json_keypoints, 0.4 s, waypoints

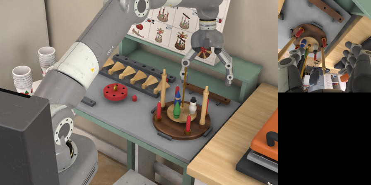R 684 -267 184, -24 -15 -96, 20 -98 10, 128, tips 0 -78 176, 30 73 178, 0 74 178, -30 74 178. Camera -658 -502 1095, 76 28 -59, 35 -94 2
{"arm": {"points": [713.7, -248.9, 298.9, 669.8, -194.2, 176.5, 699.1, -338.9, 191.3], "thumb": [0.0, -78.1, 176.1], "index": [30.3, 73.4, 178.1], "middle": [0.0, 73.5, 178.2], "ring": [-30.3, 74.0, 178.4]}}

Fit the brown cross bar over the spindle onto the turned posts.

{"arm": {"points": [715.5, -243.7, 299.7, 672.8, -211.0, 176.9, 725.6, -317.7, 188.4], "thumb": [0.0, -67.3, 176.3], "index": [30.3, 53.8, 178.1], "middle": [0.0, 53.7, 178.1], "ring": [-30.3, 55.9, 178.3]}}
